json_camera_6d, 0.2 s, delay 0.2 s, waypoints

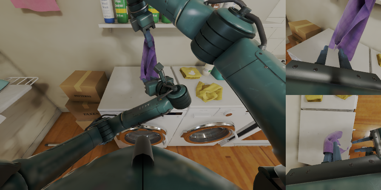R 31 -235 433, 33 48 81, 35 73 -58, 2. L 27 -76 465, -40 -39 83, 91 -31 29, 32. Base. Head 0 45. Camera 1358, 0 -71 -71
{"right": {"position": [0.031, -0.235, 0.433], "rotation": [0.877, -0.475, -0.076, 0.347, 0.735, -0.583], "gripper": 0.002}, "left": {"position": [0.027, -0.076, 0.465], "rotation": [-0.139, -0.868, -0.477, 0.905, -0.306, 0.294], "gripper": 0.032}, "base": [0.000, 0.000, 0.000], "head": [0.000, 0.784]}

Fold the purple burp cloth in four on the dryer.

{"right": {"position": [0.031, -0.235, 0.433], "rotation": [0.877, -0.474, -0.077, 0.346, 0.735, -0.583], "gripper": 0.000}, "left": {"position": [0.024, -0.079, 0.471], "rotation": [-0.138, -0.867, -0.478, 0.906, -0.306, 0.292], "gripper": 0.032}, "base": [0.000, 0.000, 0.000], "head": [0.000, 0.784]}
